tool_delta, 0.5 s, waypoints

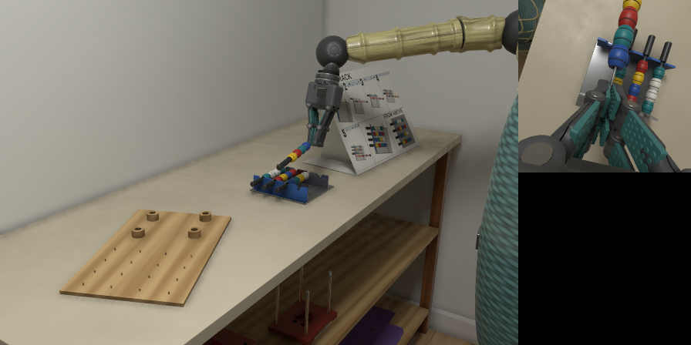R 152 405 1428, -17 95 -26, -85 -1 53, 2. Base. Camera 541, 0 33 94, 100 -1 0

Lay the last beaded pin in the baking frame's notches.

R451484513498515505498 B500500500
